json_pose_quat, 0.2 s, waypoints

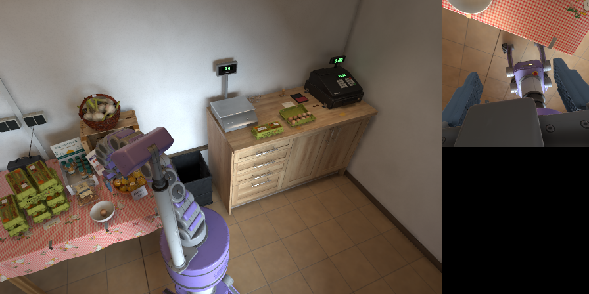R 552 31 340, 0 0 -100, 0 -100 0, 94. Base. Camera -482 445 1502, 44 -59 -68, -80 -60 0
{"arm": {"position": [0.552, 0.031, 0.340], "rotation": [0.000, -1.000, 0.000, -0.002], "gripper": 0.094}, "base": [0.000, 0.000, 0.000]}

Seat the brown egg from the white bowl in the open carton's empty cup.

{"arm": {"position": [0.551, 0.031, 0.340], "rotation": [0.001, -1.000, 0.000, -0.002]}, "base": [0.008, 0.030, 0.014]}
